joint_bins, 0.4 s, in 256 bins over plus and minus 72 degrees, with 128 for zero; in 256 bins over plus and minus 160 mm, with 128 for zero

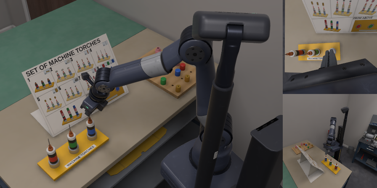R joints -47 22 94 -13 41 29, 412 336 165, 38 19 -91, 45 -89 0, 2. Torso joints 520. Base. Camera -514 693 1147, 62 -40 -67, -54 -84 0

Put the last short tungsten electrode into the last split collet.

128 129 129 127 125 129 0 128 128 128 128
